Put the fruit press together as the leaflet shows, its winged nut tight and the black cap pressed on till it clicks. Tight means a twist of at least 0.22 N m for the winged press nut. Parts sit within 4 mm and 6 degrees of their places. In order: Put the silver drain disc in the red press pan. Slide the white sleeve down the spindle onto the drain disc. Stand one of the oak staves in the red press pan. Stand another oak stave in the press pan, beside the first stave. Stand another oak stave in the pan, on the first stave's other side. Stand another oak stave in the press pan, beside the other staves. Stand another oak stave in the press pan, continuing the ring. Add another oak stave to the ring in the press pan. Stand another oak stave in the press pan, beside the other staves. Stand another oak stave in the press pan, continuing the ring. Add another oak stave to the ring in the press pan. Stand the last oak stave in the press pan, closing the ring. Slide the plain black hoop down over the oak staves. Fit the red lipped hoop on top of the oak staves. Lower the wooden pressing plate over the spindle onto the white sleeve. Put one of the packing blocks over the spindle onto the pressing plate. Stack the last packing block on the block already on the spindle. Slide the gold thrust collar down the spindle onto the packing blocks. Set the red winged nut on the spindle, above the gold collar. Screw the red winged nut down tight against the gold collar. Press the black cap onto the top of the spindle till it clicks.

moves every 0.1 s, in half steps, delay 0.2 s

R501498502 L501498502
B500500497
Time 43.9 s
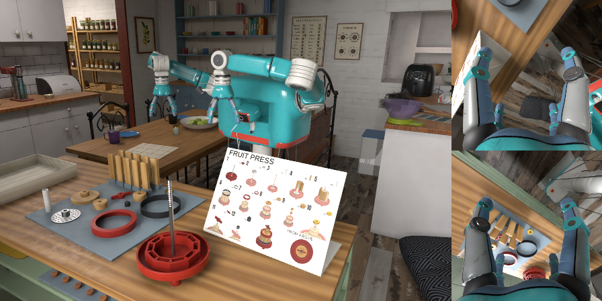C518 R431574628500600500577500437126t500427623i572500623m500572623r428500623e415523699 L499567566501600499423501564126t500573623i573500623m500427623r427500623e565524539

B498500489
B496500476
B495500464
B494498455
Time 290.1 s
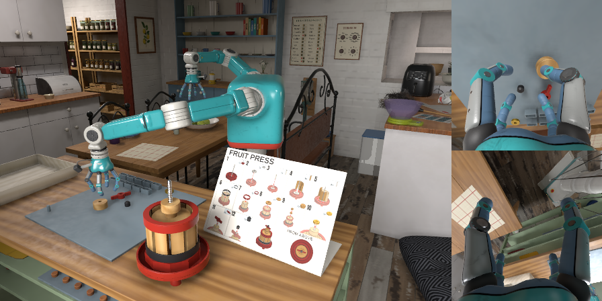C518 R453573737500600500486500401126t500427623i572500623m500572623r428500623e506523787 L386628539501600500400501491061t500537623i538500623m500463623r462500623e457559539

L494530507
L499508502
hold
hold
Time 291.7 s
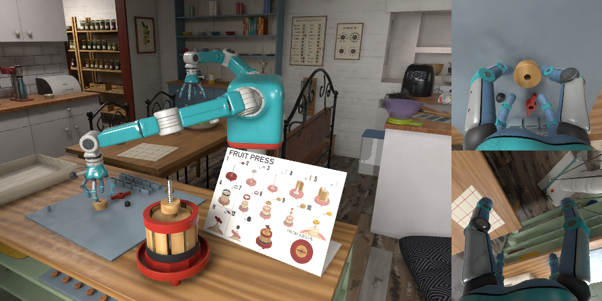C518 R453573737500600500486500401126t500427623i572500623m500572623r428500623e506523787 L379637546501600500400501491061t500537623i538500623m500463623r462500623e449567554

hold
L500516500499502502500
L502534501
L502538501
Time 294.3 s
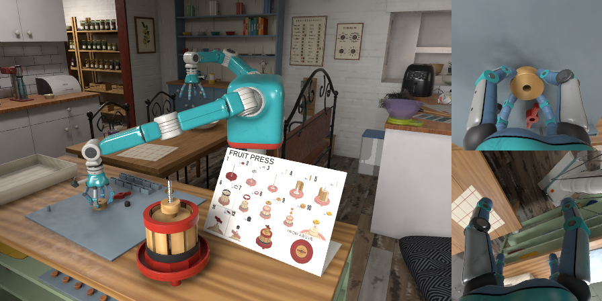C518 R453573737500600500486500401126t500427623i572500623m500572623r428500623e506523787 L378644546500600501400500491046t500530623i529500622m500470623r470500623e447573560

L540438461500484500500
L555440447500478500500
L563444439500474500500
L566446438502472501500
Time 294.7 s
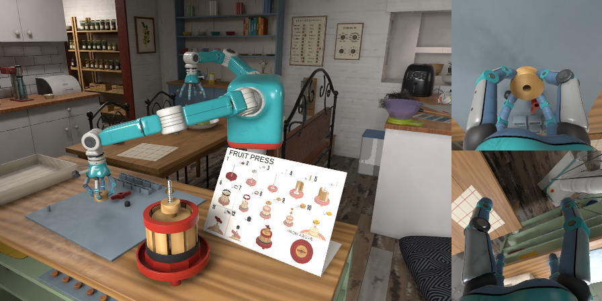C518 R453573737500600500486500401126t500427623i572500623m500572623r428500623e506523787 L384632540500600500401500484046t500530623i529500622m500470623r470500623e453564544

L566446436502470501500
L566446436500472500500
L567446434501472498500
L567448434501472498500
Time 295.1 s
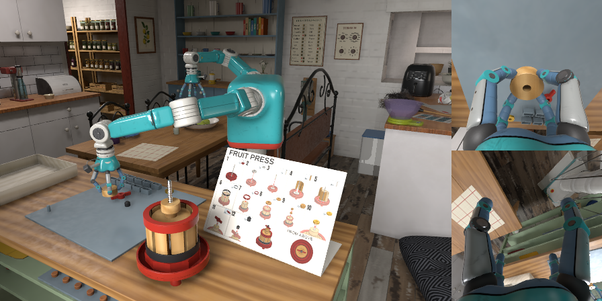C518 R453573737500600500486500401126t500427623i572500623m500572623r428500623e506523787 L396623528499600500406499465046t500530623i529500622m500470623r470500623e467553527

L564448435500472500500
L564446435500472500500
L566448436500472500500
L566448436500472500500
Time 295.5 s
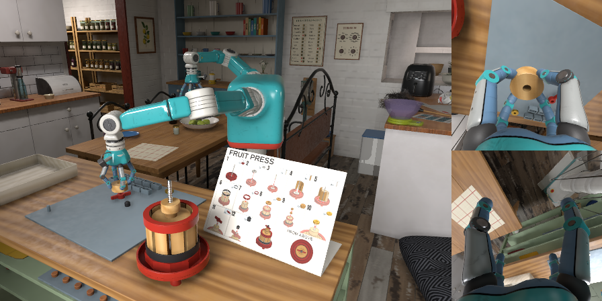C518 R453573737500600500486500401126t500427623i572500623m500572623r428500623e506523787 L410612514499600500416499446046t500530623i529500622m500470623r470500623e482544518

L567446434502472501500
L567448434502472499500
L567448434501470498500
L564448435500472500500
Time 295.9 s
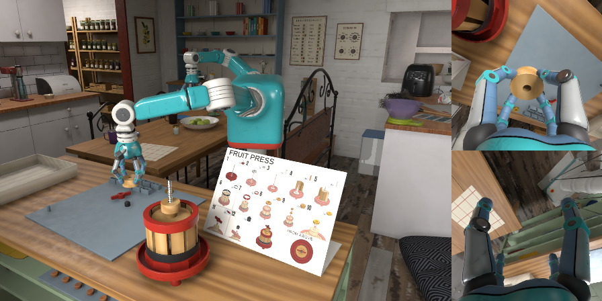C518 R453573737500600500486500401126t500427623i572500623m500572623r428500623e506523787 L427600498499600501431500428046t500530623i529500622m500470623r470500623e496537513

L564448435500472500500
L566448436500472500500
L567448434498472499500
L566448436499472498500
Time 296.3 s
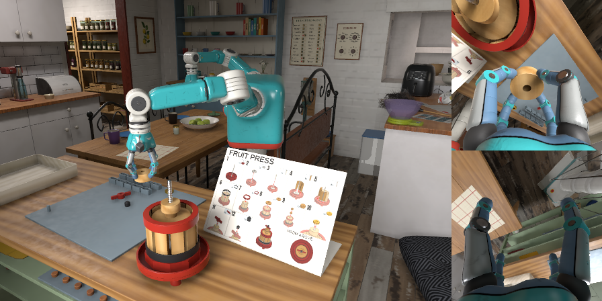C518 R453573737500600500486500401126t500427623i572500623m500572623r428500623e506523787 L439591486499600501446500416046t500530623i529500622m500470623r470500623e506531512

L564448435501472498500e523496500
L555456445500476500500
L543466458500482500500
L528478475500488500500
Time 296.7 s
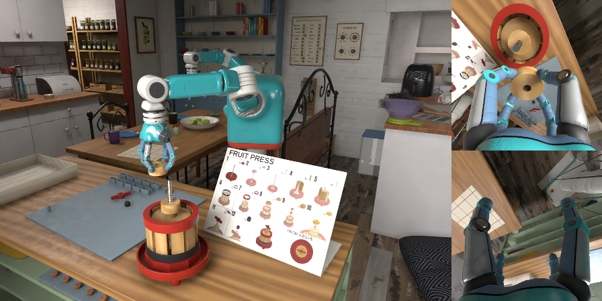C518 R453573737500600500486500401126t500427623i572500623m500572623r428500623e506523787 L453580472500600500465500406046t500530623i529500622m500470623r470500623e513528513

hold
L502498499
hold
hold
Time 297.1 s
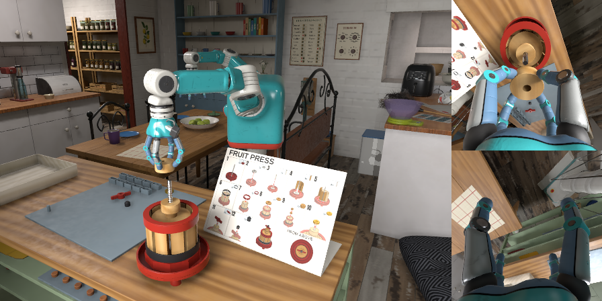C518 R453573737500600500486500401126t500427623i572500623m500572623r428500623e506523787 L459575466499600501474500403046t500530623i529500622m500470623r470500623e515527513

L513508483
L523518469
L518522474
L510520488
L505518497
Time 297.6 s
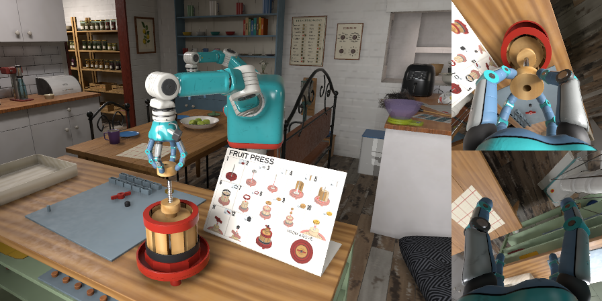C518 R453573737500600500486500401126t500427623i572500623m500572623r428500623e506523787 L462578463500600500474500403046t500530623i529500622m500470623r470500623e514528513

L502518499
L501524498
L500534500
L502548501
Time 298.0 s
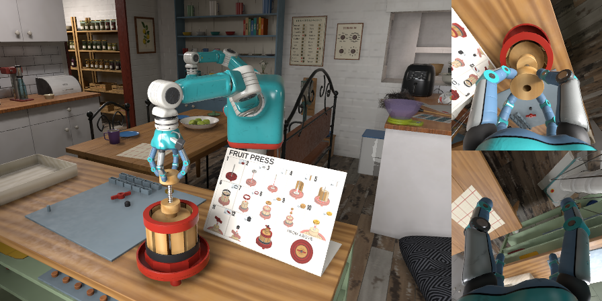C518 R453573737500600500486500401126t500427623i572500623m500572623r428500623e506523787 L463582462500600500474500403046t500530623i529500622m500470623r470500623e514528512

L502558501
L500550500
L501532498
L502514501
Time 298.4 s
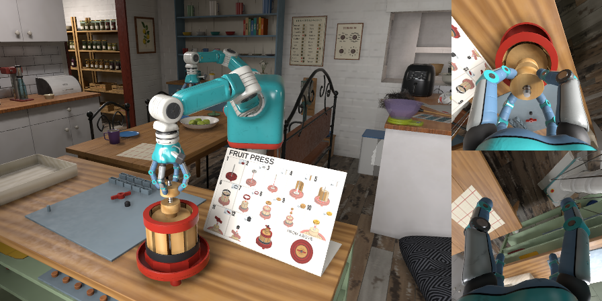C518 R453573737500600500486500401126t500427623i572500623m500572623r428500623e506523787 L463593462500600501474500403046t500530623i529500622m500470623r470500623e514529512

hold
hold
hold
Lt500487495i483500494m499518494r518500493
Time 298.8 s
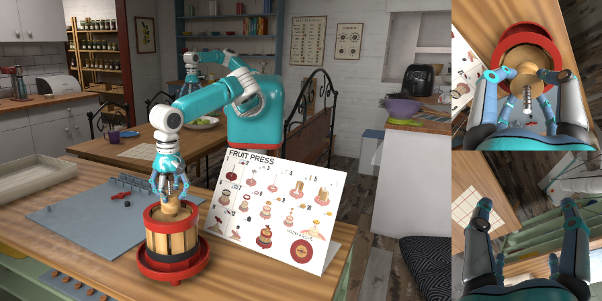C518 R453573737500600500486500401126t500427623i572500623m500572623r428500623e506523787 L463597462499600500474500403046t500530623i529500622m500470623r470500623e513530512

Lt500496499i494500499m500506499r506500499
Lt500501500i501500500m500499500r499500500
Lt500502500i502500500m500498500r498500500
Lt500503500i503500500m500497500r497500500
Lt500504500i504500500m500496500r496500500
Lt500505500i505500500m500495500r495500500
L500498500
Li503500500r498500500
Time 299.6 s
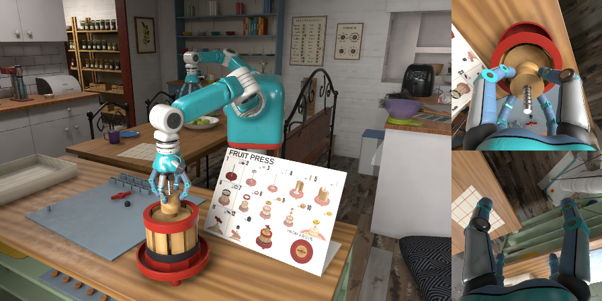C518 R453573737500600500486500401126t500427623i572500623m500572623r428500623e506523787 L463597462499600500474500403055t500534623i534500623m500466623r465500623e513530512

hold
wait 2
L502494501
L502470501
L500440500t500496500i496500500m500504500r504500500
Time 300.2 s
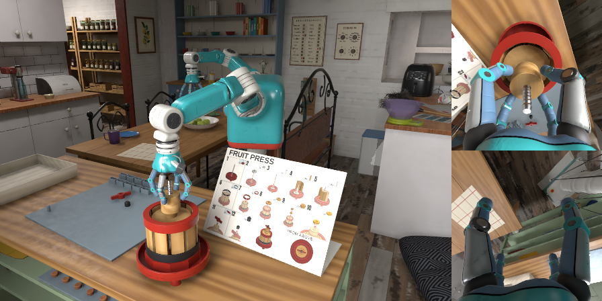C518 R453573737500600500486500401126t500427623i572500623m500572623r428500623e506523787 L463597462500600500474500403061t500537623i537500623m500462623r463500623e513530512

L498420508498502499500t500495500i495500500m500505500r505500500
L493420523500504500500t500495500m500505500r505500500
L483464551500510500500t500495500i495500500m500505500r505500500
L472516577500518500500t500496499i495500499m500505499r505500499
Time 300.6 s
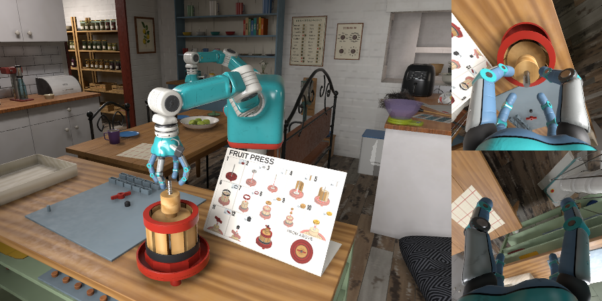C518 R453573737500600500486500401126t500427623i572500623m500572623r428500623e506523787 L462584463500600500473500404054t500534623i534500623m500466623r466500623e515528512

L466540590500520500500t500488497i483500495m500517495r517500495e522496502
L465544592500520500500t500497499i496500499m500504499r504500499e511502499
L465544594502520501500t500502501i502500501m500498501r498500501
L465544592502520501500i507500503
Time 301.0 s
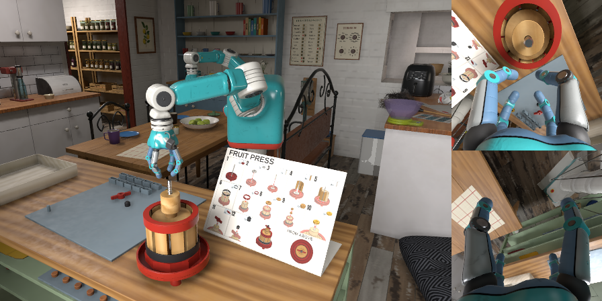C518 R453573737500600500486500401126t500427623i572500623m500572623r428500623e506523787 L457586477500600500463500407042t500528622i527500622m500473622r473500622e519526513

L465544594500520500500
L467546595500520500500
L467544593500520500500
L471544594502520501500
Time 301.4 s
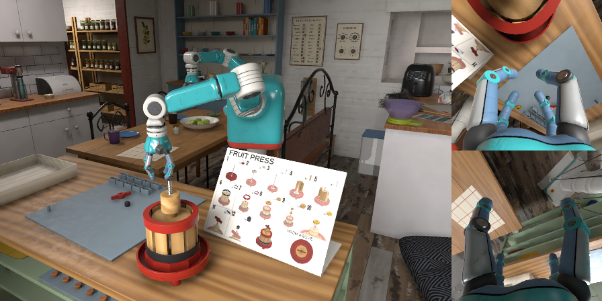C518 R453573737500600500486500401126t500427623i572500623m500572623r428500623e506523787 L448598500500600499448499415045t500529623i529500623m500471623r471500623e518526513

L477544595502520501500
L483544597500522500500
L489544597500520500500
L495544598500520500500
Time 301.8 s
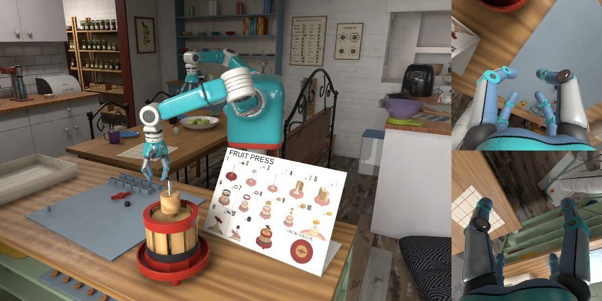C518 R453573737500600500486500401126t500427623i572500623m500572623r428500623e506523787 L442608520500600500435500424045t500529623i529500623m500471623r471500623e511529512

L498544601502520501500
L501542600502520501500
L501544598500520500500
L501544598500520500500e435534515
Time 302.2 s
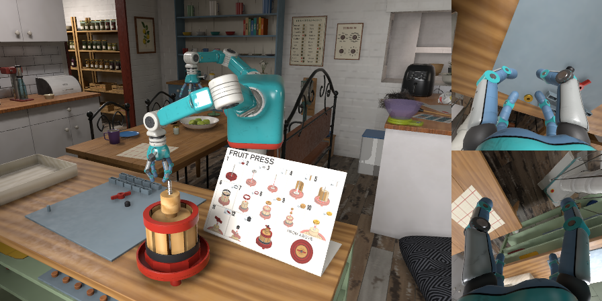C518 R453573737500600500486500401126t500427623i572500623m500572623r428500623e506523787 L440618541500600500424500434045t500529623i529500623m500471623r471500623e502534512

L503542601500520500500
L503542601500520500500
L503546599500520500500
L503546592502520501500
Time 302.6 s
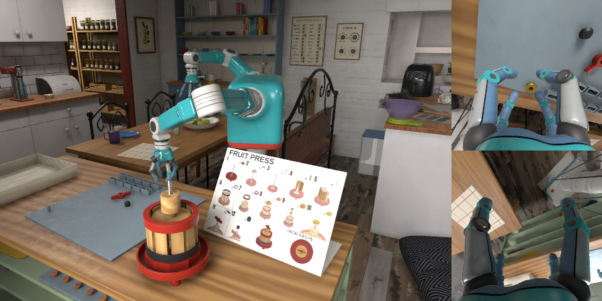C518 R453573737500600500486500401126t500427623i572500623m500572623r428500623e506523787 L440627563500600499415500447045t500529623i529500623m500471623r471500623e488542515

L502550565502514501500
L503548534500506500500
L502530513
hold
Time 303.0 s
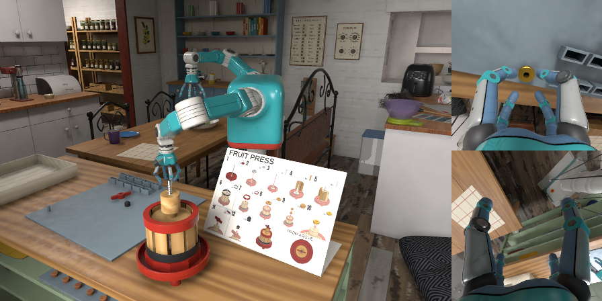C518 R453573737500600500486500401126t500427623i572500623m500572623r428500623e506523787 L440638579500600499410500457045t500529623i529500623m500471623r471500623e474553522

hold
hold
hold
L503516497502500501500
L506532493
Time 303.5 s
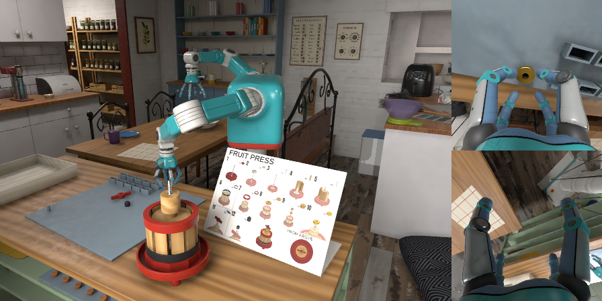C518 R453573737500600500486500401126t500427623i572500623m500572623r428500623e506523787 L440641580500600499409500458045t500529623i529500623m500471623r471500623e472556523

L505534495
L502524499
L502514501
hold
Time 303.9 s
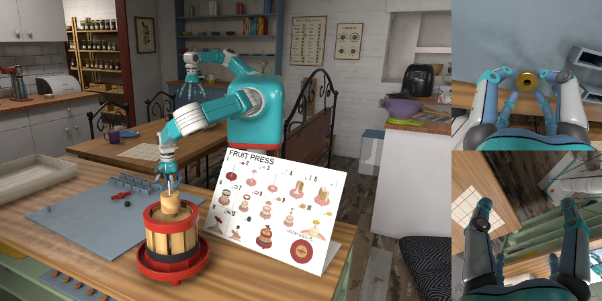C518 R453573737500600500486500401126t500427623i572500623m500572623r428500623e506523787 L441646580500600500409500458045t500529623i529500623m500471623r471500623e472559523

hold
Lt500496500i496500500m500503500r504500500
Lt500495500i495500500m500504500r505500500
Lt500495500m500504500
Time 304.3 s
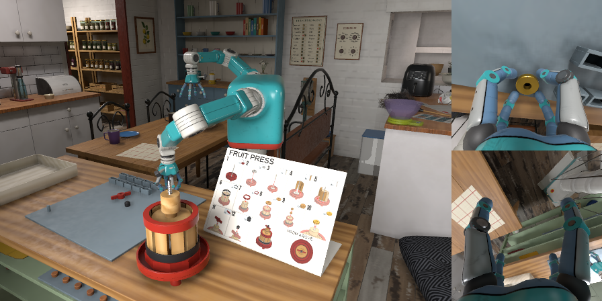C518 R453573737500600500486500401126t500427623i572500623m500572623r428500623e506523787 L441648580500600500409500457045t500529623i529500623m500471623r471500623e472560524

Lt500495500i495500500m500504500r505500500
Lt500495500i494500500m500504500r500500499
Lt500495500m500504500r499500500
Lt500501500i493500499m500502500
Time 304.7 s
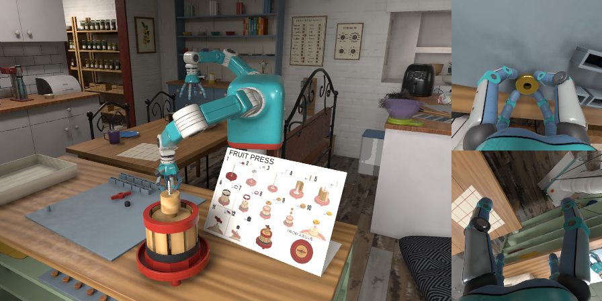C518 R453573737500600500486500401126t500427623i572500623m500572623r428500623e506523787 L441648580500600500409500457035t500523623i528500624m500475623r475500623e472560524

Li493500499m500499500
hold
Li493500499
hold
Li492500499m500501500
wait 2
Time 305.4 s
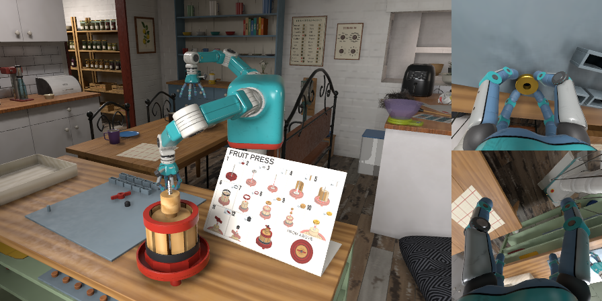C518 R453573737500600500486500401126t500427623i572500623m500572623r428500623e506523787 L441648579500600499410500457035t500524623i527500624m500475623r474500623e472560524

Li492500499
hold
Li491500499
hold
Li490500498
Li490500498
hold
Li490500498
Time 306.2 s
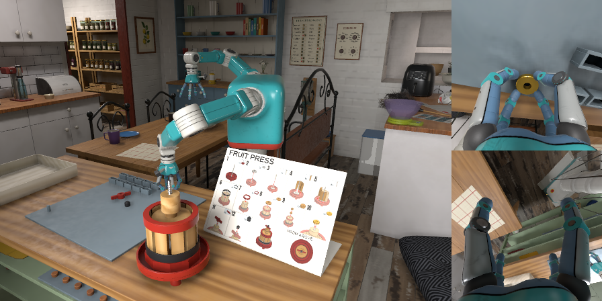C518 R453573737500600500486500401126t500427623i572500623m500572623r428500623e506523787 L441648579500600499410500457035t500524623i526500625m500475623r474500623e471560524

hold
L499502504i489500498
hold
hold
Lt500499500i495500498m500501500r501500500
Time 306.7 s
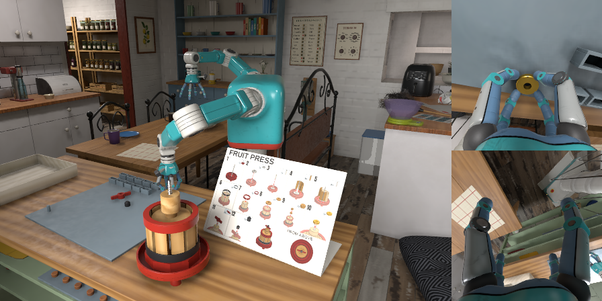C518 R453573737500600500486500401126t500427623i572500623m500572623r428500623e506523787 L441648579500600499410500457035t500524623i525500625m500475623r474500623e472560524

Lt500495498i490500496m500507498r506500498
Lt500493497i487500494m500510496r510500496
Lr509500497
L501498502t500495498m500508497
L501490502i489500496
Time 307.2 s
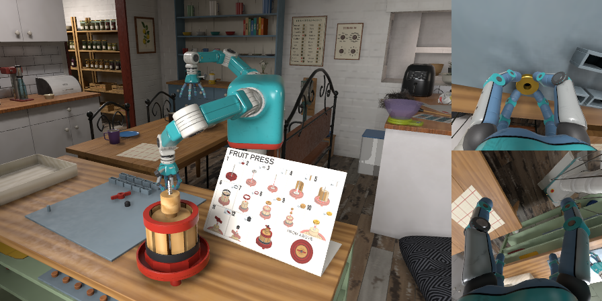C518 R453573737500600500486500401126t500427623i572500623m500572623r428500623e506523787 L441648579500600500410500457031t500522623i521500624m500477623r475500623e472560524

L500480500e501482498
L500458494
L501442484500496500500
L501438454500486500500
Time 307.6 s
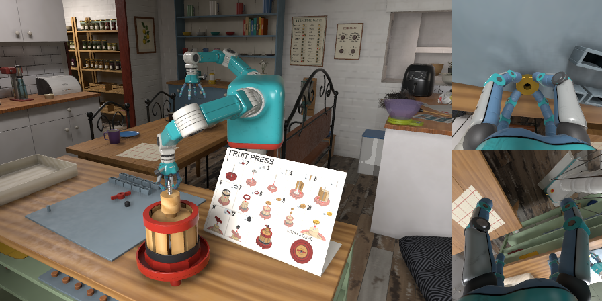C518 R453573737500600500486500401126t500427623i572500623m500572623r428500623e506523787 L441647580500600500409500458031t500522623i520500624m500477623r476500623e472559524

L499444423500478500500
L498446406500474500500
L498448406500472500500
L497448408500472500500
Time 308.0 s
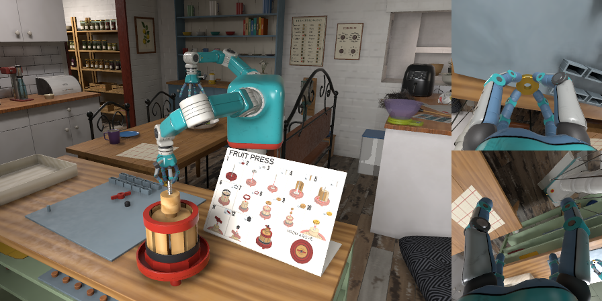C518 R453573737500600500486500401126t500427623i572500623m500572623r428500623e506523787 L441636573500600500413500451031t500522623i520500624m500477623r476500623e480549518

L496448403500472500500
L496450403500472500500
L498450406500472500500
L500450406500472500500
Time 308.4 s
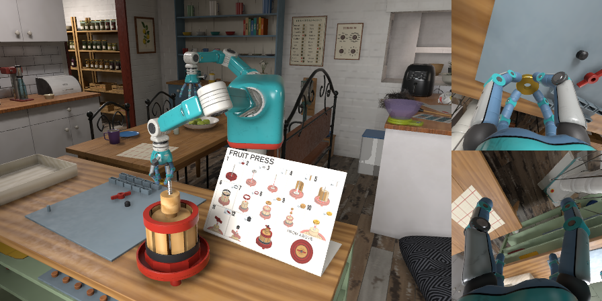C518 R453573737500600500486500401126t500427623i572500623m500572623r428500623e506523787 L440625552500600500425500434031t500522623i520500624m500477623r476500623e495539513

L502448405498472499500
L506448406498472499500
L510448405500472500500
L516448407500472500500
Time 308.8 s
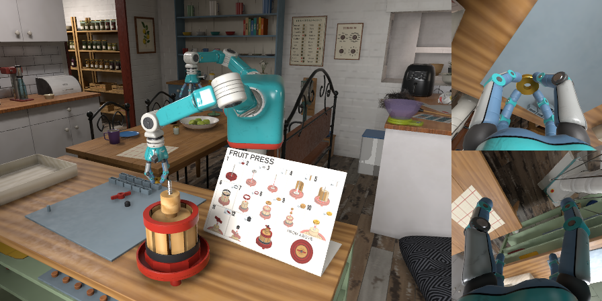C518 R453573737500600500486500401126t500427623i572500623m500572623r428500623e506523787 L440615532500600501440500420031t500522623i520500624m500477623r476500623e505533512

L522448408498474499500
L528448408498474499500
L532448409500472500500
L534448410500472500500e523494500
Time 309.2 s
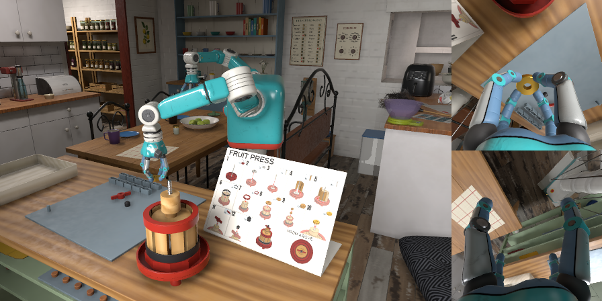C518 R453573737500600500486500401126t500427623i572500623m500572623r428500623e506523787 L443603510500600500460500408031t500522623i520500624m500477623r476500623e512528513

L533450412500472500500e517500499
L533450412500472500500
L533450412498472499500
L531448413498472499500
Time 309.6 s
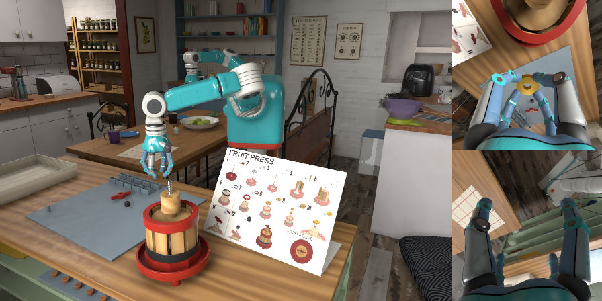C518 R453573737500600500486500401126t500427623i572500623m500572623r428500623e506523787 L450593490500600501480501402031t500522623i520500624m500477623r476500623e518526513

L530450415500474500500
L527460427500478500500
L522470446500482500500
L512482472
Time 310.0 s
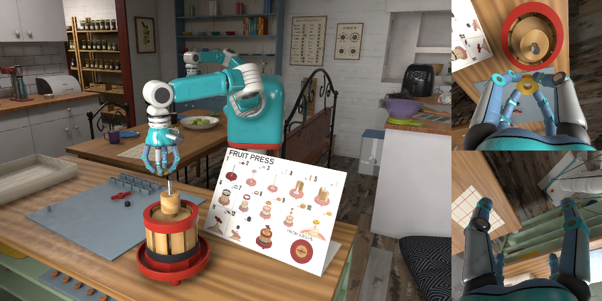C518 R453573737500600500486500401126t500427623i572500623m500572623r428500623e506523787 L457582471500600501501501400031t500522623i520500624m500477623r476500623e516527513

L505492491
hold
hold
hold
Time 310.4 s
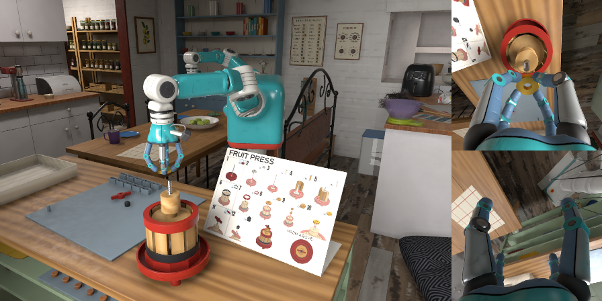C518 R453573737500600500486500401126t500427623i572500623m500572623r428500623e506523787 L460578464500600501508501400031t500522623i520500624m500477623r476500623e513528513

L513506489
L526516482498500499500
L521520485
L510520494
L502518499
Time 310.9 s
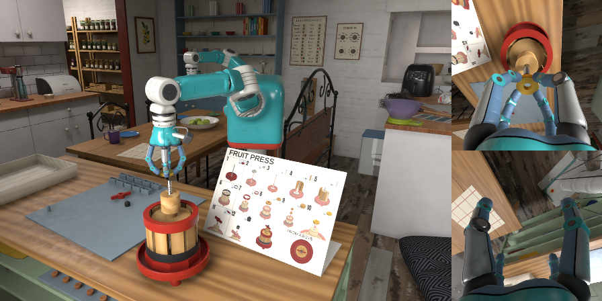C518 R453573737500600500486500401126t500427623i572500623m500572623r428500623e506523787 L462580462500600500508500400031t500522623i520500624m500477623r476500623e514528513

L500518500
L500526500
L502536499
L502536499
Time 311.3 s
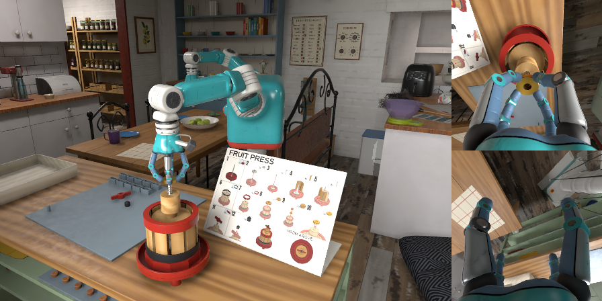C518 R453573737500600500486500401126t500427623i572500623m500572623r428500623e506523787 L463585461500600500508500400031t500522623i520500624m500477623r476500623e515528512

L501528498
L501514498
hold
L502498499
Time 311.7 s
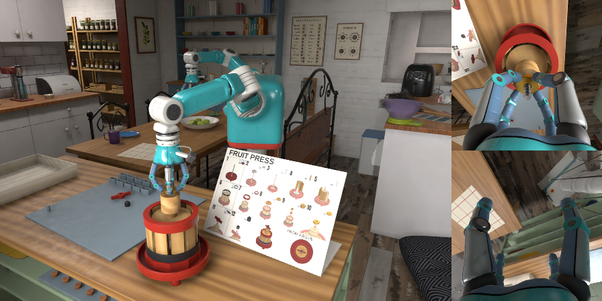C518 R453573737500600500486500401126t500427623i572500623m500572623r428500623e506523787 L463592461500600500508500400031t500522623i520500624m500477623r476500623e514529512

hold
Lt500497499i492500497m499506498r506500498
Lt500499499i497500499m500502499r502500499
Lt500501500i501500500m500499500r499500500
Lt500502500i502500500m500498500r498500500
Lt500503500i503500500m500497500r497500500
